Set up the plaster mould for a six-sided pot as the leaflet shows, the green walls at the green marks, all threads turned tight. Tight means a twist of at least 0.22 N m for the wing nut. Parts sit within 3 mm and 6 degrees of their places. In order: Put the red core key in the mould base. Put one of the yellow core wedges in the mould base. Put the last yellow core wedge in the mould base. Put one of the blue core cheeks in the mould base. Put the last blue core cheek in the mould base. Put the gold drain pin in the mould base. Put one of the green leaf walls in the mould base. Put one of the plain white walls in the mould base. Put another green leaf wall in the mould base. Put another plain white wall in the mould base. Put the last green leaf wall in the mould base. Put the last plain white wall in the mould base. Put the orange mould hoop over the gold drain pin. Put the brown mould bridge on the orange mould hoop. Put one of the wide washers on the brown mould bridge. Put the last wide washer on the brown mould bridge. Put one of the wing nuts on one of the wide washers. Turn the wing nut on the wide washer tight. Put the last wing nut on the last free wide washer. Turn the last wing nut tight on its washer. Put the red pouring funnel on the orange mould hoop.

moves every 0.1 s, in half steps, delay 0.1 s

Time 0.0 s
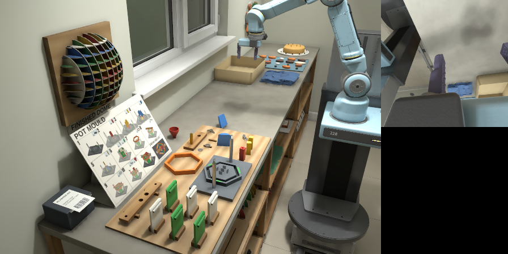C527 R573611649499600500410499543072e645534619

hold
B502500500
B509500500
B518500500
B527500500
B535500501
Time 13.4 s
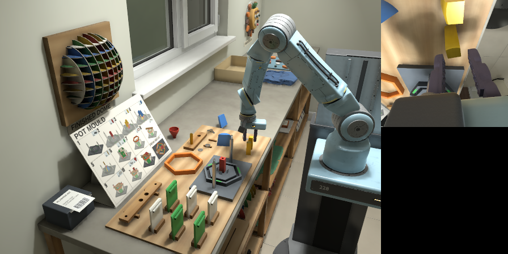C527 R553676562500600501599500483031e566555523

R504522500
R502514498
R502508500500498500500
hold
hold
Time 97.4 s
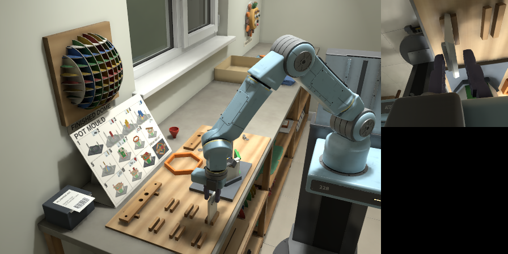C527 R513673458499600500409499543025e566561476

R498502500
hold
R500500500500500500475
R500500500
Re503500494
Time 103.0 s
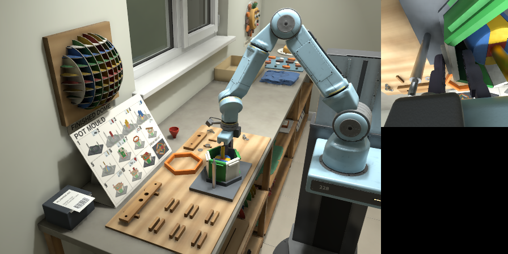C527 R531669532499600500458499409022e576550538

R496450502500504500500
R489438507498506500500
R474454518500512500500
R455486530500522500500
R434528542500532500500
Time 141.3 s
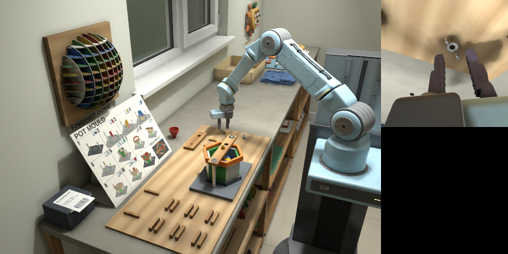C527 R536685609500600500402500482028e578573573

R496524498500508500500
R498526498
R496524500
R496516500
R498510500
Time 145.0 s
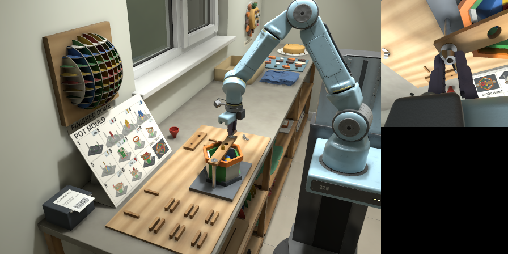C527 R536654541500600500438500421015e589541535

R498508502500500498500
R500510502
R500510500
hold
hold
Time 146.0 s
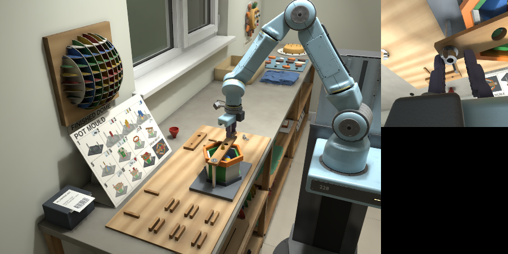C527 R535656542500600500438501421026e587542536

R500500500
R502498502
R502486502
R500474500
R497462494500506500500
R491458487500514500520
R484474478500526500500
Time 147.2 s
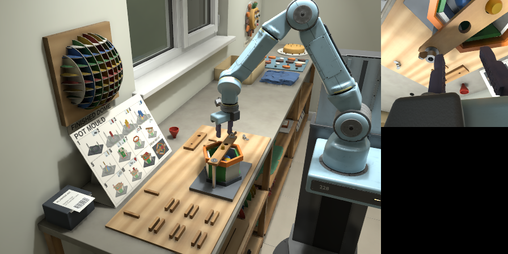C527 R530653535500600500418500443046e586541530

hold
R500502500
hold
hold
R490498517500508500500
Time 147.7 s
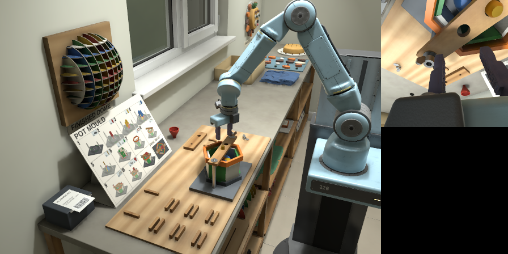C527 R530654535500600500418500443046e585542530

R485498537500516500500
R498500544500518500500
R517500538500516502500
R532500523500516502500
R539500508500516500500
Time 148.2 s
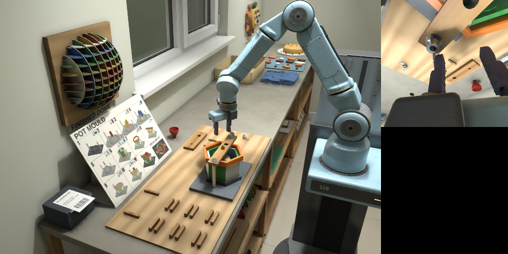C527 R531654543499600500411499455046e585543533

R538500485500516498500
R527500468502516498500
R506502458500516498500
R486500458500516500500
R468500473500516500500
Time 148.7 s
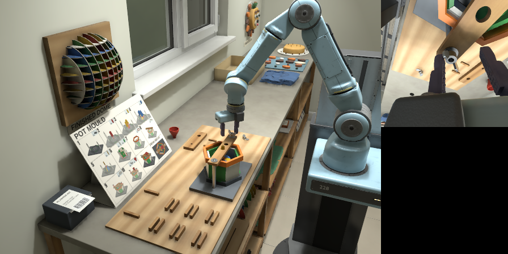C527 R537654538500600500405500469046e588540529

R459500492500516500500
R459500512500516500500
R471500531500516500500
R494500540500516502500
R512502541500516502500
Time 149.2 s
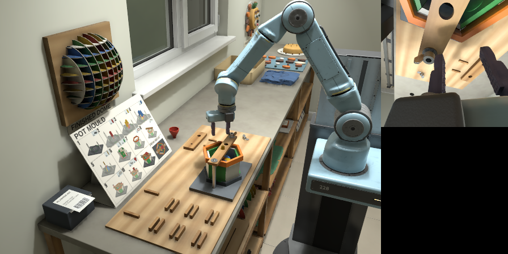C527 R528654540500600500401500484046e583543528

R531500529500516500500
R541500510500516500500
R539500488500516500500
R529500471500518500500
R508502459500516498500
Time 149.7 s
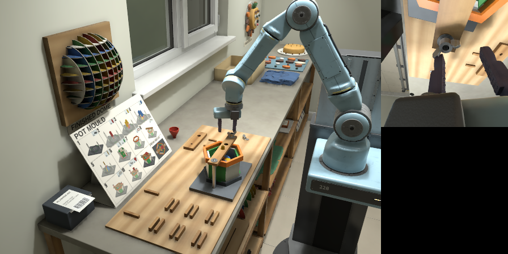C527 R536654543499600500400499500046e587540529

R490502457500516498500
R471500471500516500500
R459500490500516500500
R461500512500516500500
R467500529500516500500
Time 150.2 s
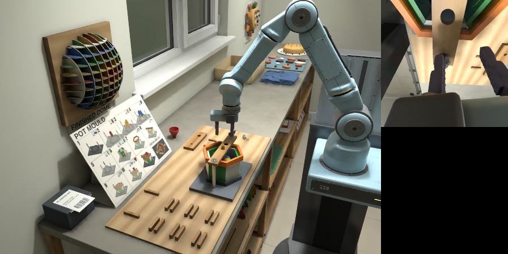C527 R531654536500600500401500516046e584541524

R490500541500516500500
R512502541500516500500
R529500529500518502500
R541500512500518500500
R539500488500516500500
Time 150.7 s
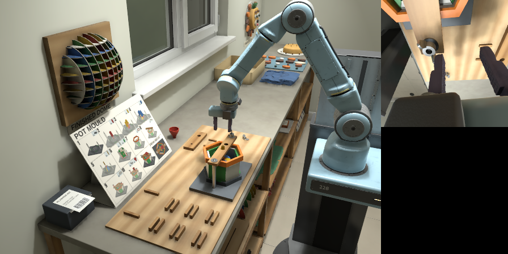C527 R532655545499600500405499531046e583542527

R531502473500516500500
R514500461500516498500
R492500459500516498500
R471500467500516500500
R459500484500516500500
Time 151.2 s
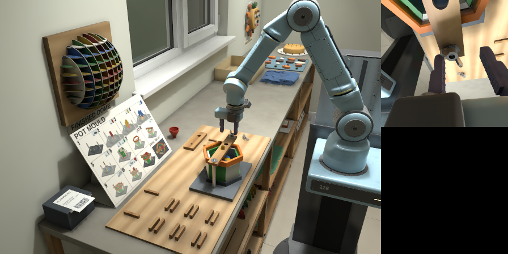C527 R536655538499600500411499546046e586540523

R459502508500516500500
R467502529500516500500
R488500541500516500500
R508500543500516502500
R527500531500516502500
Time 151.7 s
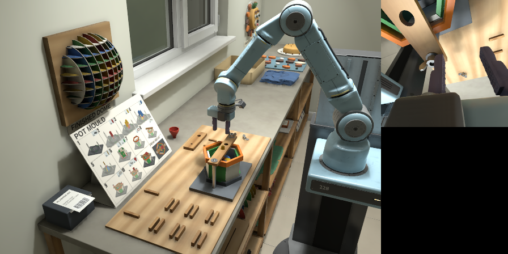C527 R529655542500600500419500559046e580543523

R539500514500516500500
R541500492500516500500
R533500473500516500500
R514502463500516498500
R494502461500522498490
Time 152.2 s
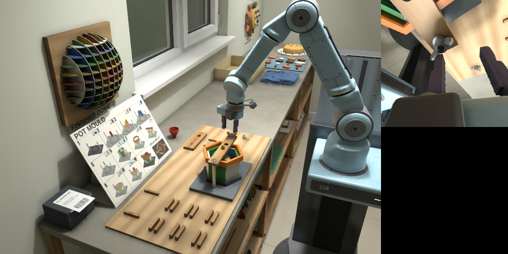C527 R538655542499600500430499571046e585540523

R485504472500556500500e483506462
R483506484500590500483
R486510495500608500500
R488512501500610500481
R490508503500610500500
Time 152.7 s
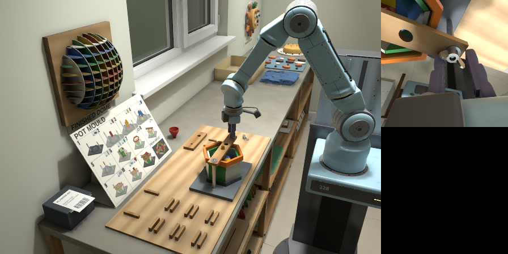C527 R535657538499600500493500600026e581542513

R491504505500610500500
R492502503500612500500
R492502503500610500500
R494502503500600500500
R494502503500586500500
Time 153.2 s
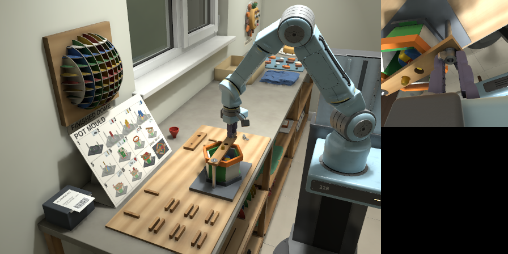C527 R533657539500600501582500557016e575546503

R496502502500564500500
R496502502500546500500
R496502500498526502500
hold
R496502500500504500500
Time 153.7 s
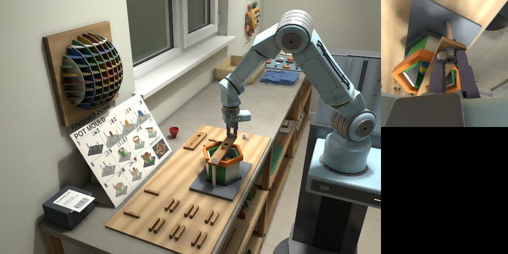C527 R533657540500600501598500519016e572548498

hold
hold
R496502498500504500510
hold
hold
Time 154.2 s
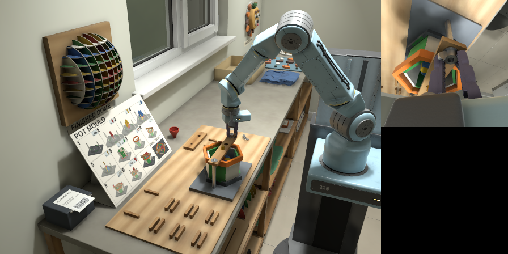C527 R532657540500600501598500517021e572548498

hold
R500500502500498500500
R498500500500488500500
R498496498500480500500
R498486498500484500500
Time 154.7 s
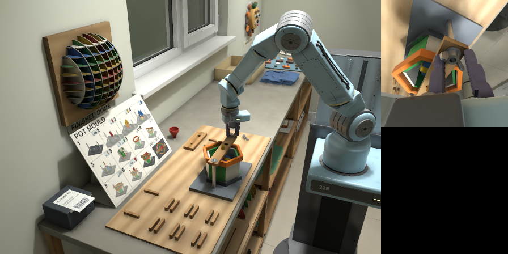C527 R532657540500600501597500522026e572549498

R500474500500492500500
R504462504500492502500
R509458513502486502500
R517472530504472502500
R524492546508454503500
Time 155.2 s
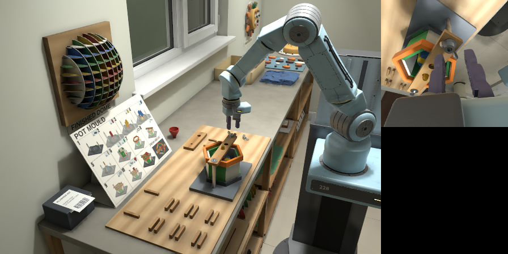C527 R533649541498600502594501535026e578544499

R531520559510442505500
R536542564509434507500
R536550564507436507500
R531544557505442507500
R528542549505446509500e505508575
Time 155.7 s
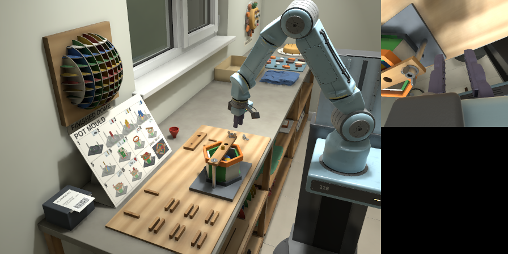C527 R541657558491599506561500579026e581542515

R526540549505450509524e505512573
R526540547503450508500e510514581
R526538547503450508500e518516590
R528538545503450508500e525518593
R528538547501450510500e531524597
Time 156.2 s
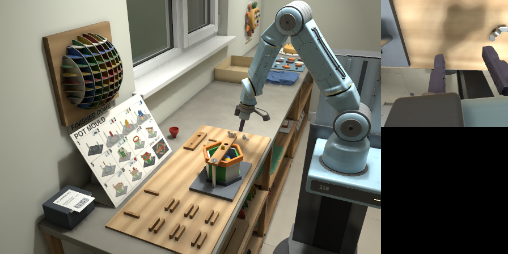C527 R548668571481598503518500598050e583545537

R528540547499450510500e533530598
R528540547501448510500e539534596
R530542549499446510500e545540597
R531544553499444510500
R528540545499450508500
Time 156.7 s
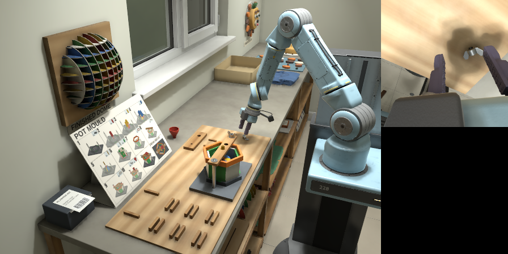C527 R556679584474596491470500595050e592554563

R519528530497464506500
R510514517498480504500
hold
hold
hold
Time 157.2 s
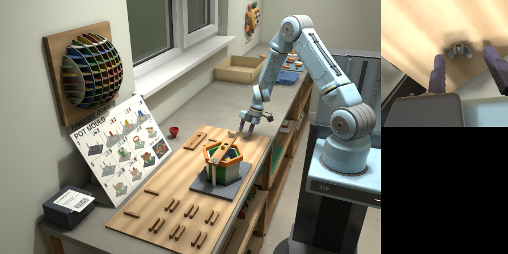C527 R560685590473595484448500585050e598561576

hold
R500504500
R502510500
R502518500
R500524502502500498500
R500526504
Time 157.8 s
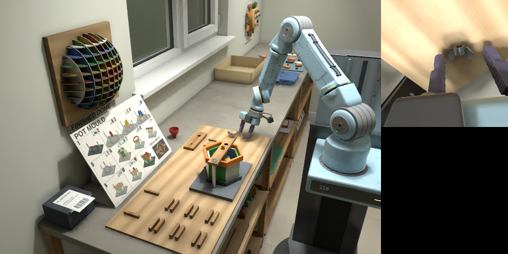C527 R560687590473595484448500586050e598563577

R498524502500500500500
R500516502
R498508502
hold
hold
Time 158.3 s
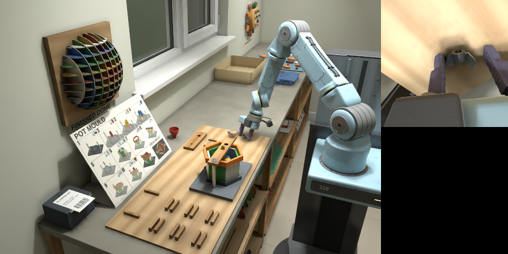C527 R560692591473595485448499586050e597567580

R500502500500500500484
hold
hold
hold
R500502500500500500492
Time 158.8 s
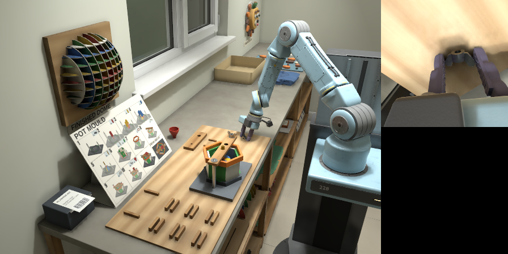C527 R560692591474595485448499586038e597567580

hold
hold
R500502500500500500504
hold
hold
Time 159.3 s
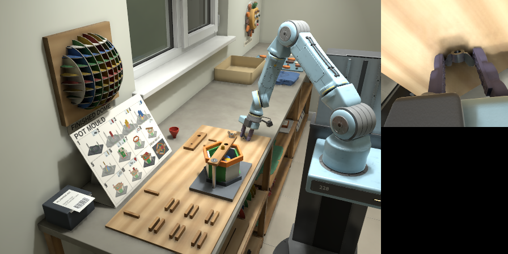C527 R560692591473595485448499586037e597567580

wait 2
R500494498502500496500
R500484496505500490500
R499478492512500481500
R499476492517498471500e416472412
R499478490519498468500e409480401
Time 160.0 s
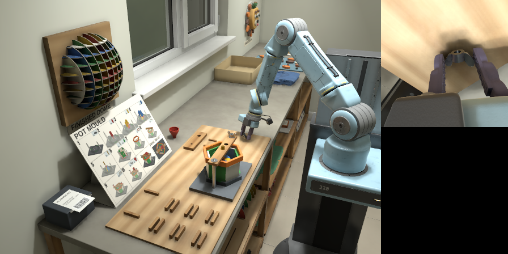C527 R560689590480597489449499586037e591563573

R499484490521500466500e409494401
R499494490521500466500e409508403
R499498490521500464500e409522403
R499498490521500464500e415532402
R499502490524500462500e415544400
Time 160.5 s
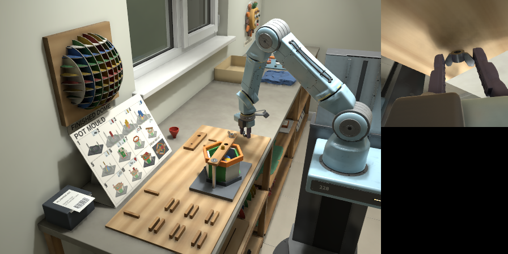C527 R560686587511599507448499585037e567563548

R499510486528500454500e410566391
R498514484531498449500e412584389
R498514484531498449500e425592401
R499514488528500454500e440592416
R499514490521500466500e458578438
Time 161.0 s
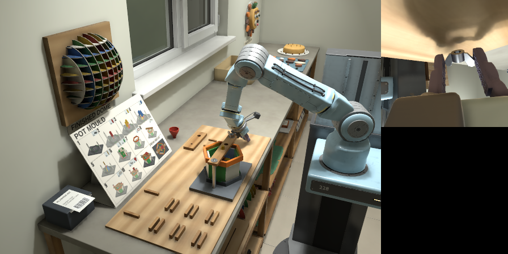C527 R559688583548582531447499585037e546580521

R499510494512500481500
R500506498
hold
hold
hold
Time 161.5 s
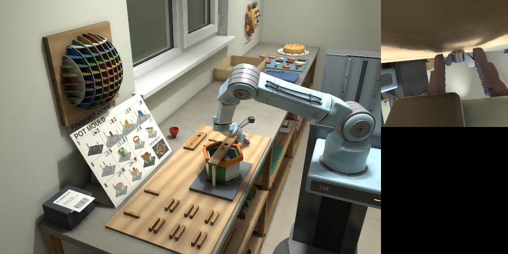C527 R559690582561570539447499585037e540592512

R500500500500500500513
hold
R502498498
R502496498
R500488498
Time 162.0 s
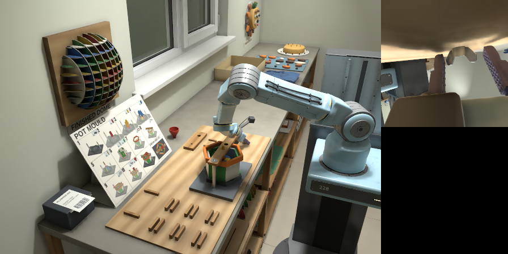C527 R559690581561570539447499585050e540591512

R500478498
R500462498498502504500
R500452500495508508500
R498454500492520517500
R494468499489532529500
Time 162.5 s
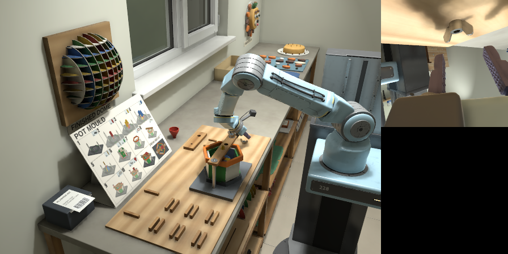C527 R559681581559573534451498587050e544583513

R492490499486546541500
R490510499485556551478
R488520501491560557500
R484522502497560558500
R486520503499552552500
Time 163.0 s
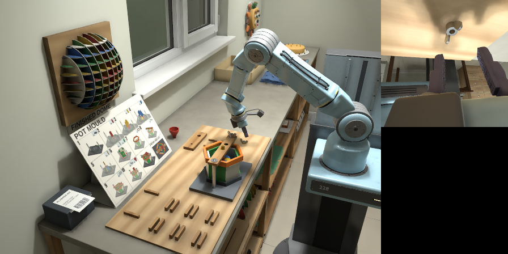C527 R556681581530595504497497600037e557568532

R487516505502544544500
R491510505505532531500
R496506502504520518500
R498502500
R500500500500502502500
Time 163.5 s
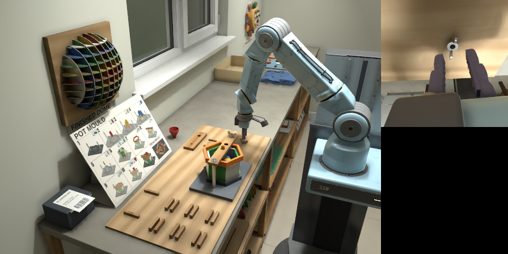C527 R554684582500600501529499596028e569561547

hold
hold
R500504502500498500500
R500510502500496500500
R500518502500496500500
R500524502500496502500
